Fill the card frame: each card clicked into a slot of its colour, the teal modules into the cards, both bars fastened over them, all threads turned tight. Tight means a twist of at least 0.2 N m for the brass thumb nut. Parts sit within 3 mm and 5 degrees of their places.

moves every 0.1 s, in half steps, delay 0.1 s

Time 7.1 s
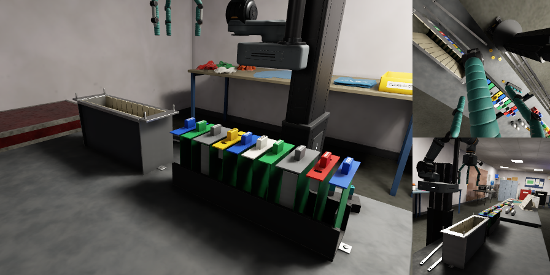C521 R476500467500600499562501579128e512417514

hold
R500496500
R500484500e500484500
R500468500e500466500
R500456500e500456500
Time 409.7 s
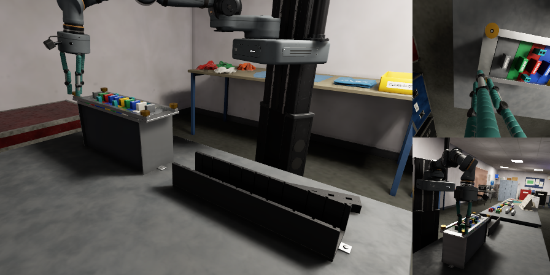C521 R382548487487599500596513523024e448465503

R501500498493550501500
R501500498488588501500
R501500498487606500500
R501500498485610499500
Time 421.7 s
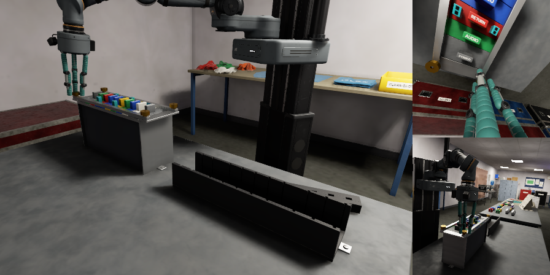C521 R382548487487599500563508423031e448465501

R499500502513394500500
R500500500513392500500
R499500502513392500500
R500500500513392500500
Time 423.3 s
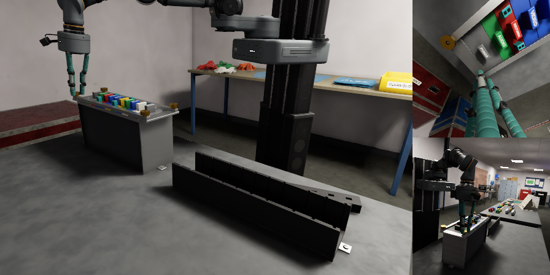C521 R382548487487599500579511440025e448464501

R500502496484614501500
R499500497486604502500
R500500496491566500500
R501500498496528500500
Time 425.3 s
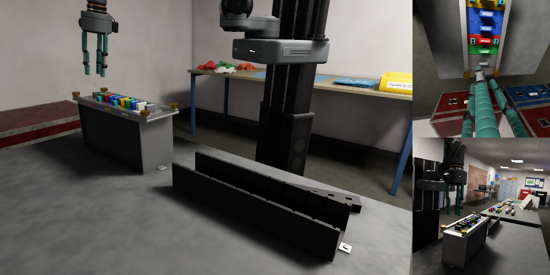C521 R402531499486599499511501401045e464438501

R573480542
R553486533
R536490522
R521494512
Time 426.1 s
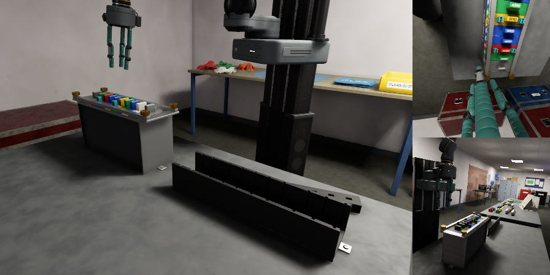C521 R418526509487599500511502401045e478424505

hold
hold
hold
hold
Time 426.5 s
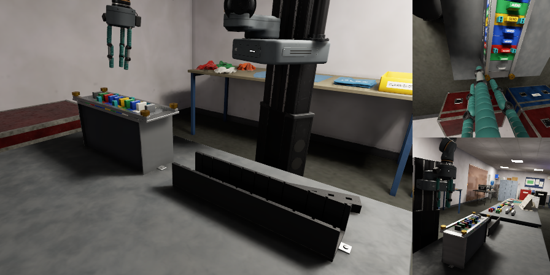C521 R418526509487599500511502401045e478424505

hold
hold
hold
hold
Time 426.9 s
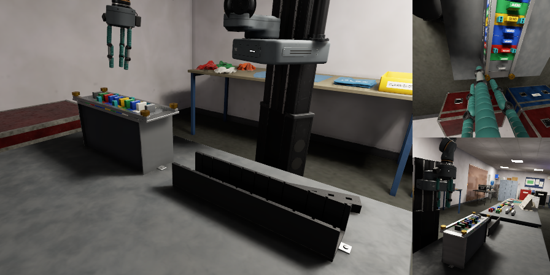C521 R418526509487599500511502401045e478424505

done
